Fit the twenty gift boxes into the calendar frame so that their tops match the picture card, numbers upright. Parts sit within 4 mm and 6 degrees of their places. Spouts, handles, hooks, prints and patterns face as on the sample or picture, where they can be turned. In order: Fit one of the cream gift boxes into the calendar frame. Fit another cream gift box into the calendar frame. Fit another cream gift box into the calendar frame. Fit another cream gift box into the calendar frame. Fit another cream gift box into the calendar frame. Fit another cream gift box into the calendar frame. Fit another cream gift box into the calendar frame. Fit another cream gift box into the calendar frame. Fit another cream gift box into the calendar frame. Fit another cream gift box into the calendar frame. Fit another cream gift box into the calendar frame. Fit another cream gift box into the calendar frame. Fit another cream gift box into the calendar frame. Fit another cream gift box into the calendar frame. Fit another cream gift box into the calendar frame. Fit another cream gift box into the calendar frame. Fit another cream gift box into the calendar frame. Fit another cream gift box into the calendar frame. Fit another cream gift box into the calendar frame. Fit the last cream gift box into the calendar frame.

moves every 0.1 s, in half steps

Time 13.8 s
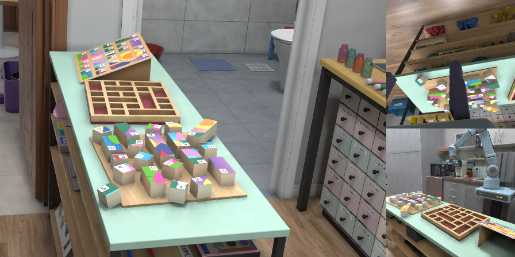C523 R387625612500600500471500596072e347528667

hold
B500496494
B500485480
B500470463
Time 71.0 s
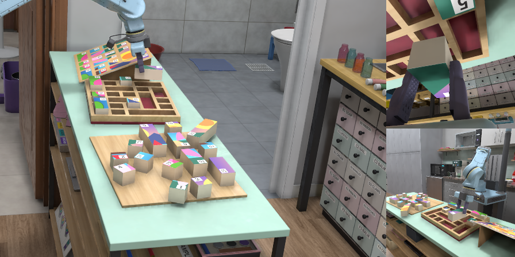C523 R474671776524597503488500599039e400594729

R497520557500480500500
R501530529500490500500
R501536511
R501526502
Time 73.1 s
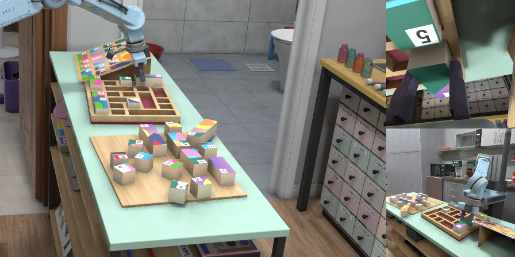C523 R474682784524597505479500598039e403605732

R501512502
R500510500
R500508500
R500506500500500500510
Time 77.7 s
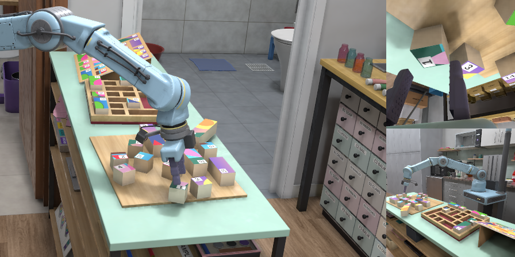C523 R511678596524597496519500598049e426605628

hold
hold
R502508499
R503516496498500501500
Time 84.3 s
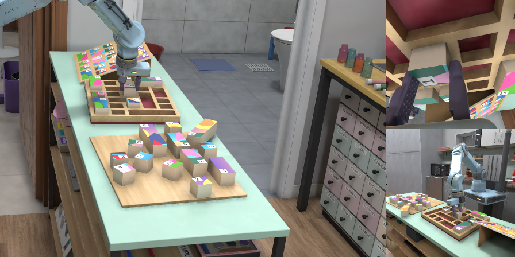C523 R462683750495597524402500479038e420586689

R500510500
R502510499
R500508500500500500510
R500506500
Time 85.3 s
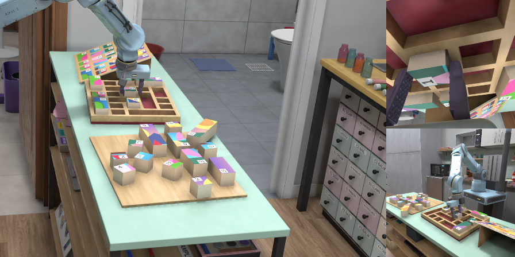C523 R462685750495597524402500479048e420587689

R502462495
R505448487497498499500
R513450463495498498500
R524466439493498499500
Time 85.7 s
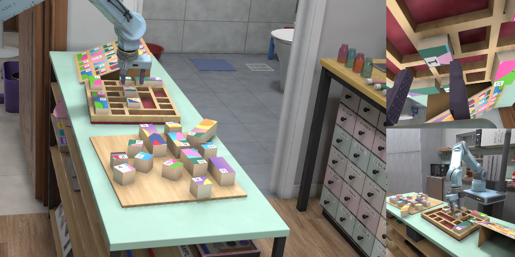C523 R463675747496597522402501478048e418581686

R535482412490496498500
R541494398488494497500
R544500390488496497500
R547502386488496497500
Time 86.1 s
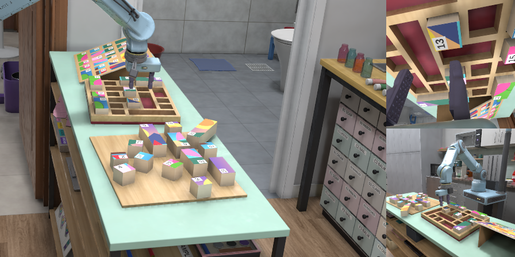C523 R472673725497599514403501475048e418579677

R546500384488494497500
R546502389488494497500
R547502386487494495500
R547500386485496496500
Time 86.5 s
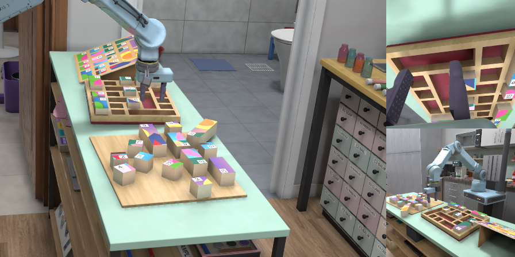C523 R482673701500600504404501471048e420580667

R549498385485496496500
R550500387487494495500
R548500388487494495500
R548500388487496495500
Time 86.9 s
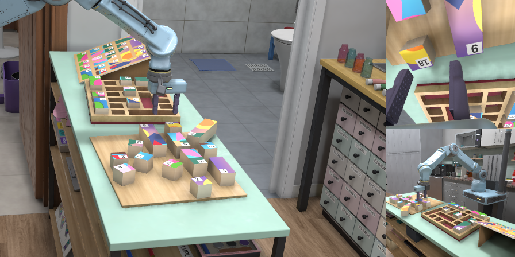C523 R493673676503600494405501467048e423583659

R550500387487496495500
R550502389487494495500
R550500389487494495500
R550502391488494495500
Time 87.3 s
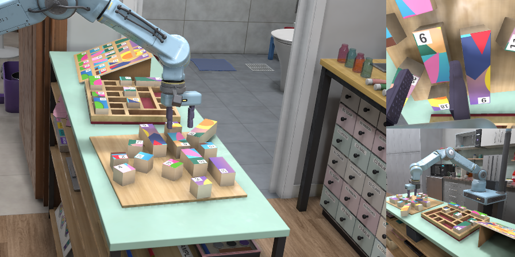C523 R504673651506599484407500464048e426591651

R543504406489496496500
R535510425491498495500
R524518453494498496500
R511524477
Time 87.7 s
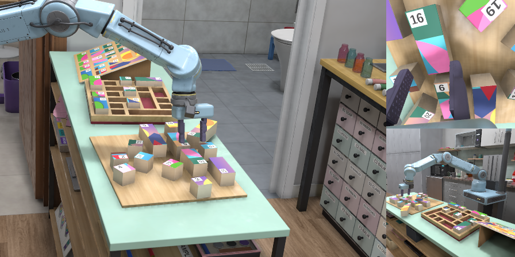C523 R512675635510597478408501462048e429600646

R505522493
R501512497
hold
hold
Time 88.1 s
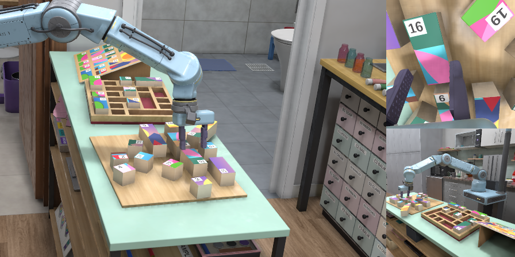C523 R512678634510597478408500462048e430603646

hold
R500506500
R500514500
R500522500497500499500
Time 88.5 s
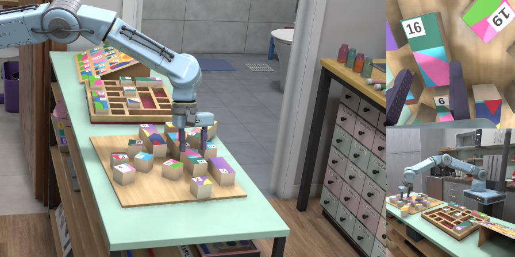C523 R512680633510597478408501462048e430603646

R501526502
R504524503
R504518500500500500492
R504512500
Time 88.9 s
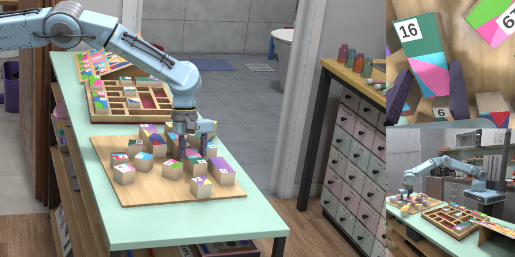C523 R513685634510597477408500462045e431606646

R503506501500500500487
hold
R501500502500500500494
hold
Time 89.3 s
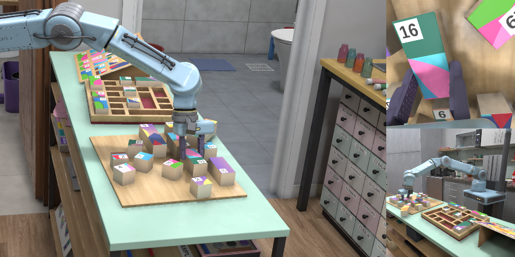C523 R513685634510597477408500462039e432607647

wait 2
R500498500
R500490500
R500480500
R500458500
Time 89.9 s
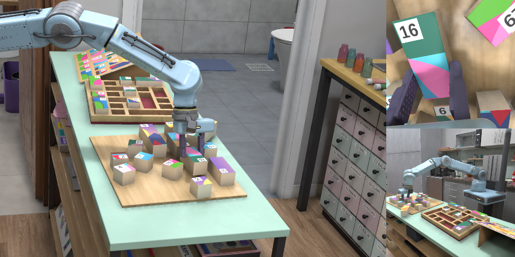C523 R513684634510597477408500462038e431606647

R500438500500498500500
R495438509500496500500
R491452522500492500500
R481474547500484500500
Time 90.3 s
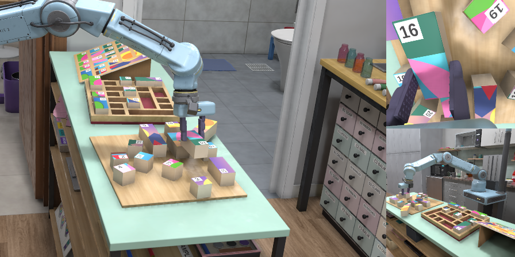C523 R512672636511597477409500459038e429598648

R472490571500476500500
R462498592500470500500
R456500601500468500500
R455498604500466500500
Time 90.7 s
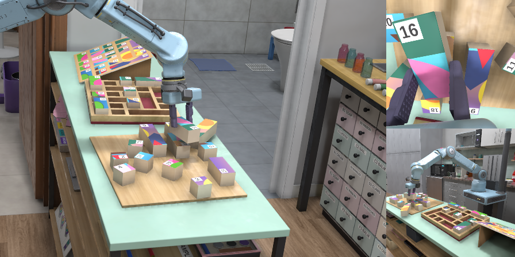C523 R505671655516597480420500440038e424586654

R456500606501466502500
R454500607501466502500
R453498610502464499500
R452498608500464500500
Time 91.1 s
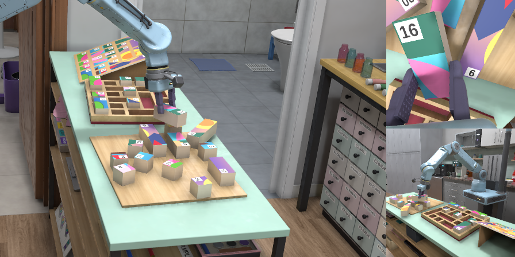C523 R494671678520597485438500421038e419578662

R451500610500466500500
R450500609501466502500
R450498611501464502500
R450498611500466500500
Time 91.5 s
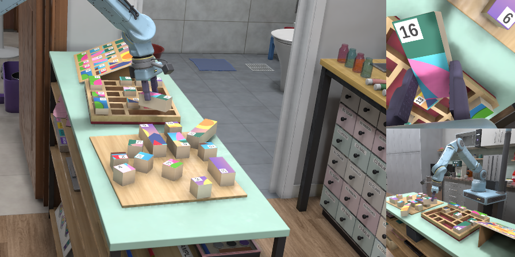C523 R483670702523597491462500408038e415574672

R448500612500466500500
R446500613500464500500
R446500613500464500500
R447498610500466500500
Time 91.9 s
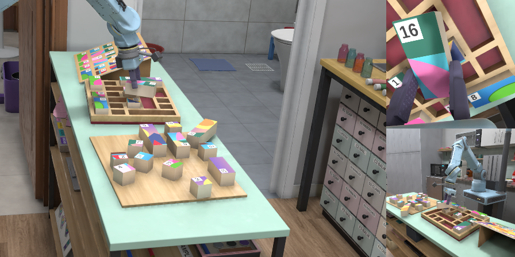C523 R472671727525597497487500401038e412572683

R445498611500466500500
R445500607502466499500
R449502601502468499500
R458510578501476502500
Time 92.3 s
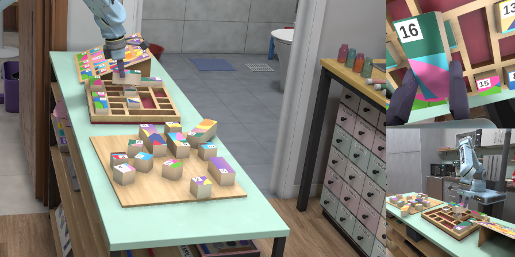C523 R460671750525597503513500401038e409573694

R471520554501484502500
R488530526500492500500
R496534511
R499528503500498500500
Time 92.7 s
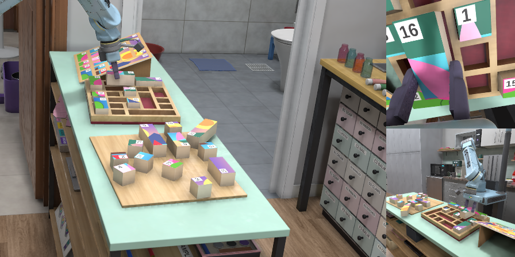C523 R455677757524597505520500402038e410578699

R500516500
R499506498
hold
hold
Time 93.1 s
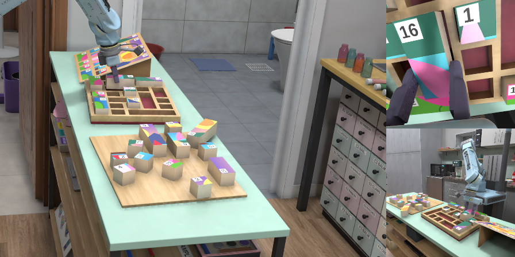C523 R455679757524597505521500402038e411579700

hold
hold
R502500499502502499500
R501502497
R499502498500502500500
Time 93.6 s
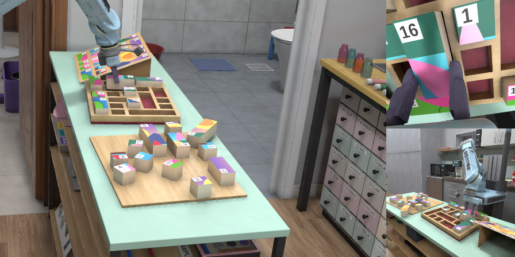C523 R455679757524597505520500402038e411579699

R500504500
R500506500
R500506500
R500508500
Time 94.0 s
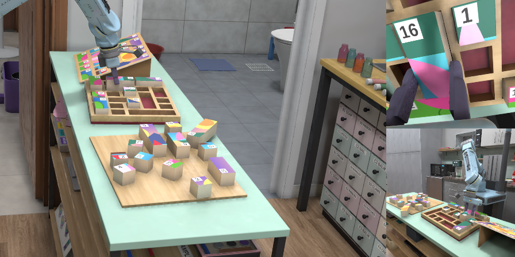C523 R455681757524597505520500402038e411579700

R500510500
R500510500
R500510500
R500510500
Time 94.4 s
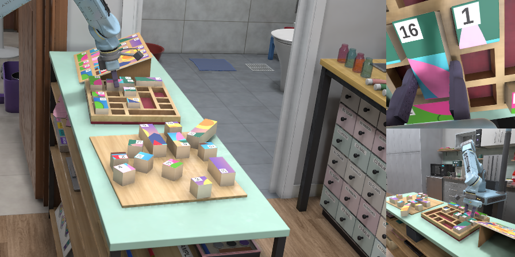C523 R456683757524597505520500402038e412581701

R500510500
R500508500
R500508500500500500510
hold
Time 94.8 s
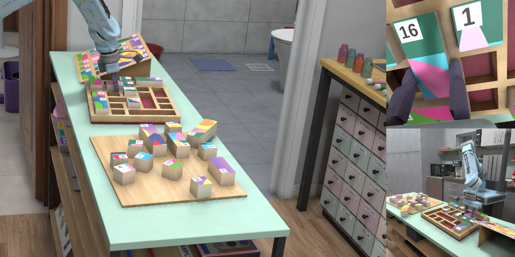C523 R456685757524597505520500402042e412582701

hold
hold
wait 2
R500492500
R499482498
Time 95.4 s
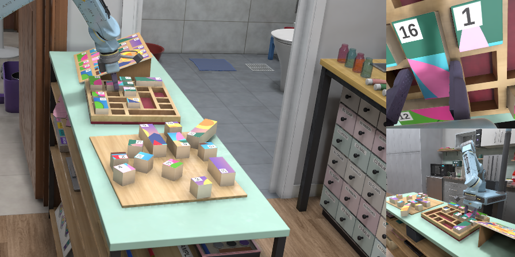C523 R456685757524597505520500402049e412581701

R501462493500502500500
R506448484500506500500
R514450455499516503500
R521466425498528505500
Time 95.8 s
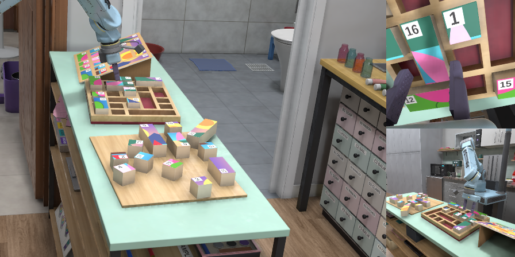C523 R457675752524597504514500401049e410575696

R527484396499538507500
R530494379502546508500
R531500372503550510500
R531500376503550510500
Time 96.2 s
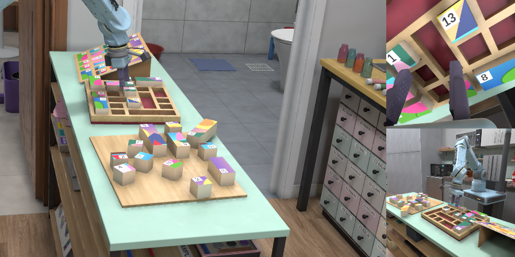C523 R464673727518598497481501402049e411571683

R530502379502550508500
R531500380502550508500
R531500385503550507500
R532500387505550506500
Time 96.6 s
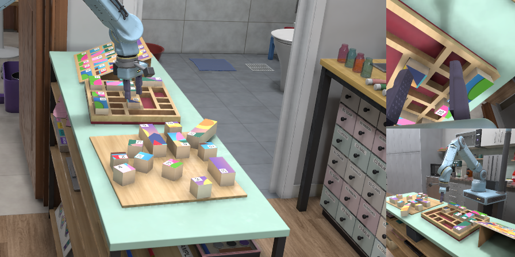C523 R470673701510599494446501416049e413570669

R533500389505550506500
R534500392505550506500
R536502396507550505500
R537502398507550505500
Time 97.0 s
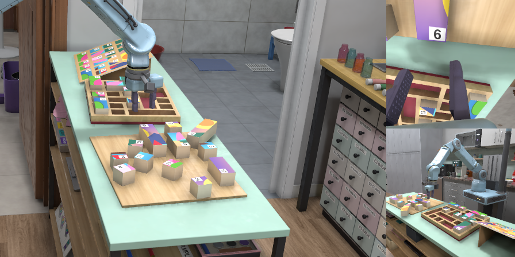C523 R478673678503600497418501442049e415573656

R533504413506542504500
R528512435505532502500
R519520457503522501500
R509528478501510502500
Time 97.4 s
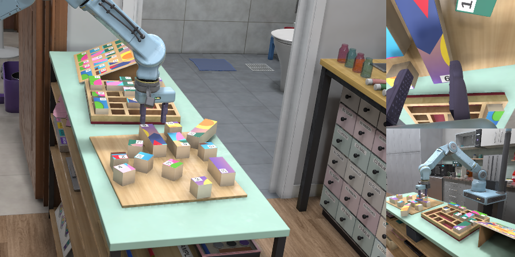C523 R484676662501600500406501465049e418578648

R504522494500502500500
R502514499
hold
R498502501500500500500
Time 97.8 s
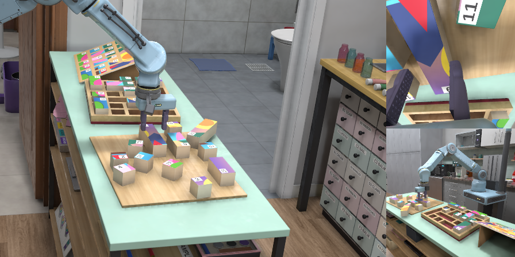C523 R485679661501600500406501466049e420580648

hold
hold
R502504499
R502510499
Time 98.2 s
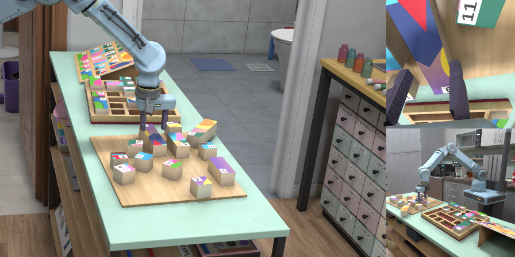C523 R485679661501600500406501467049e420581648

R502518499
R500522500
R503522501
R505518502500502500492
